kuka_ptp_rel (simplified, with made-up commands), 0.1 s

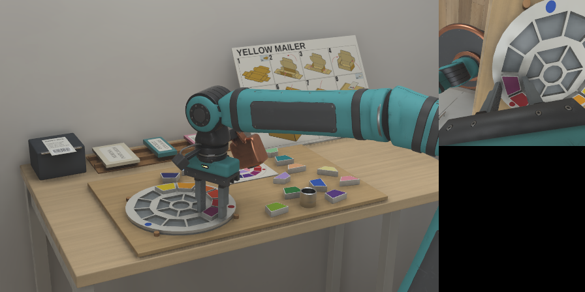R joints -53 -21 119 0 82 93, 286 302 36, 0 0 -100, 64 77 0, 44. Camera -981 401 667, 93 -8 -36, -9 -100 0

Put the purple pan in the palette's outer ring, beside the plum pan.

PTP_REL {A1 0.02, A2 -0.04, A3 -0.71, A4 0.00, A5 0.74, A6 -0.02}
